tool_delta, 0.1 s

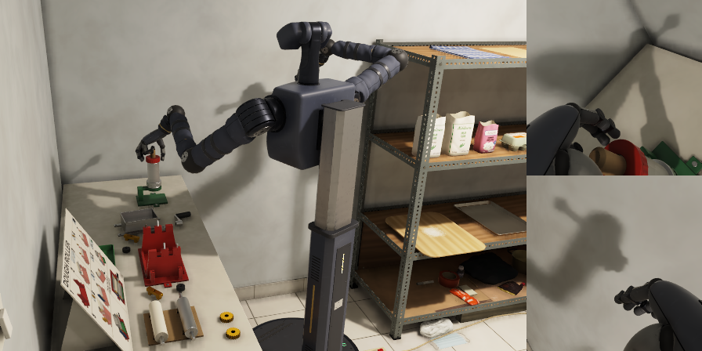R 209 513 2406, 0 100 0, -68 0 73, 96, tips 15 -12 123, 21 106 124, 4 106 125, -13 107 122, -28 104 102. L -439 765 2093, 0 100 1, 100 0 8, 67, tips 15 -6 125, 24 -87 126, 6 -88 126, -10 -40 66, -21 -39 59. Base. Camera 961, 1 37 93, 100 -4 0

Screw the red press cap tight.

R500500500 L501501500500499450501t500501500i500500500m500499500r500500500l500500501 B500500500
